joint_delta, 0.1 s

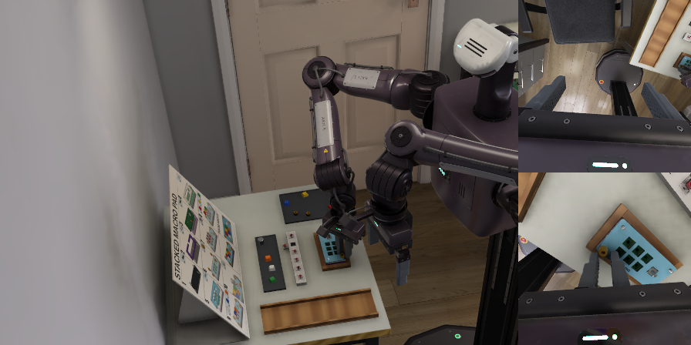R joints 85 54 -119 123 -62 -20 -58, 322 -206 39, 0 0 -100, 54 -84 0, 16. L joints 161 35 -130 112 -80 52 151, 403 193 442, 0 0 -100, 0 -100 0, 110. Torso joints 775. Base. Camera 877 1077 1532, -20 -74 -65, -94 33 -9

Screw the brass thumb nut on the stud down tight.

R500493504487499509496500 L499500499499500500499500 B500500500
